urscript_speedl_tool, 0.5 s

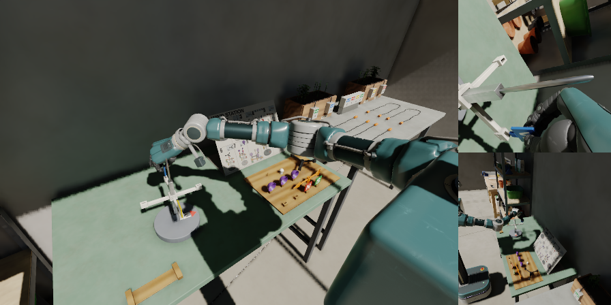R -229 479 612, -24 86 44, -90 -3 -44, 0, tips 15 39 124, 24 53 125, 6 54 125, -10 43 56, -22 41 51. Base. Camera 683, 1 56 83, 100 -2 0

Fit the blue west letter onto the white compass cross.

speedl(in_tool([0.013, -0.002, 0.021, 0.00, -0.01, 0.02]), a=5)
rq_move(255)
set_thumb([0.000, 0.000, 0.000])
set_index([0.000, 0.000, 0.000])
set_middle([0.000, 0.000, 0.000])
set_ring([0.000, 0.000, 0.000])
set_little([0.000, 0.000, 0.000])
set_base([0.000, 0.000, 0.000])
